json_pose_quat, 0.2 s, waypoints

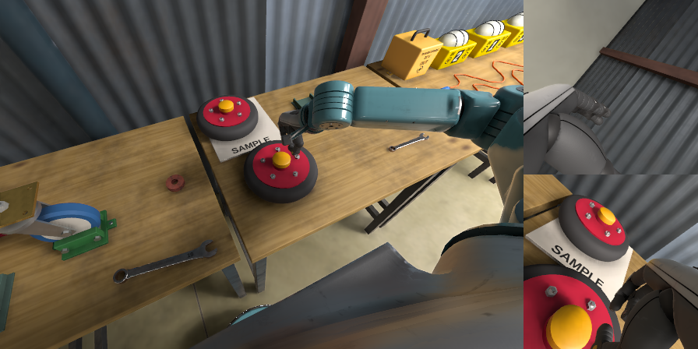R 476 -271 104, 0 0 -100, 100 -7 0, 10, tips 18 29 107, 18 65 108, 7 43 74. L 434 438 631, 100 -9 2, -8 -96 -26, 96, tips 15 12 123, 21 -106 124, 4 -106 125. Base. Head -25 54. Camera 134 -31 535, 53 -25 -81, -42 -91 0
{"right": {"position": [0.476, -0.271, 0.104], "rotation": [0.000, -0.732, -0.681, 0.000], "gripper": 0.010, "thumb": [0.018, 0.029, 0.107], "index": [0.018, 0.065, 0.108], "middle": [0.007, 0.043, 0.074]}, "left": {"position": [0.434, 0.438, 0.631], "rotation": [0.062, -0.688, 0.121, -0.713], "gripper": 0.096, "thumb": [0.015, 0.012, 0.123], "index": [0.021, -0.106, 0.124], "middle": [0.004, -0.106, 0.125]}, "base": [0.000, 0.000, 0.000], "head": [-0.438, 0.941]}

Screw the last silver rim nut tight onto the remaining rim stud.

{"right": {"position": [0.472, -0.284, 0.097], "rotation": [0.000, -0.677, -0.736, 0.000]}}
